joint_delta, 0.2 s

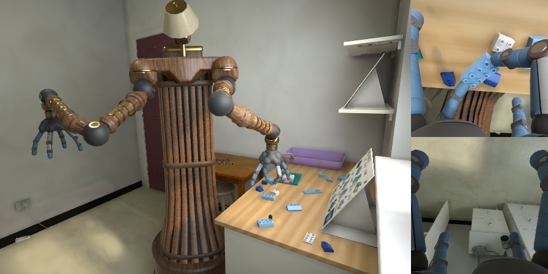R joints 17 65 75 123 -75 -115 -144, 230 -701 286, 0 0 -100, 98 17 0, 195, tips 0 -110 179, 109 0 179, 0 109 179, -109 0 179. L joints -17 84 131 138 -54 -69 61, 303 449 59, 0 -1 -100, 98 18 0, 57, tips 0 38 170, 116 0 177, 0 -39 171, -118 0 177. Torso joints 369. Base. Camera 1487 -11 566, -98 8 -20, 9 100 -4

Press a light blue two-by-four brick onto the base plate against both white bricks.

R500499501500502501501500 L594479481491494483527485t500482491i500500500m500528484r500500500 B500500500
